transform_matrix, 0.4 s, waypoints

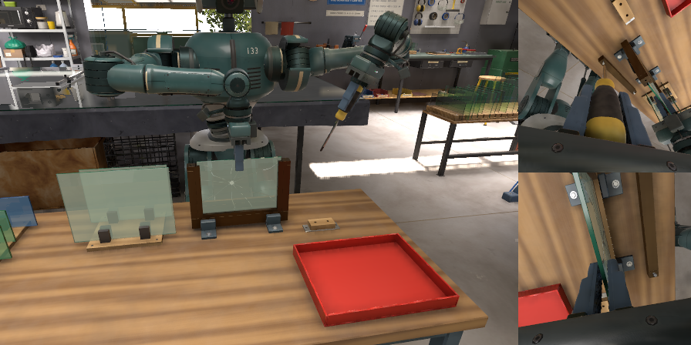R 392 -18 944, 0 0 -100, -100 0 0, 9. L 362 275 1083, -9 -39 -91, 62 -74 25, 29. Base. Camera 1179 -109 1279, -90 16 -41, 18 98 1
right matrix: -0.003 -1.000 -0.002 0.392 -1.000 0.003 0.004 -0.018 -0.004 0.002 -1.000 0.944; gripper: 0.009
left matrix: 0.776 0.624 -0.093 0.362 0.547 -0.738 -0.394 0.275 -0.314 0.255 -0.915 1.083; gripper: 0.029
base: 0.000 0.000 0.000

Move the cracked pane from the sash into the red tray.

right matrix: -0.003 -1.000 -0.002 0.392 -1.000 0.003 0.004 -0.018 -0.004 0.002 -1.000 0.947; gripper: 0.000
left matrix: 0.776 0.624 -0.092 0.362 0.547 -0.738 -0.394 0.275 -0.314 0.255 -0.914 1.083; gripper: 0.001
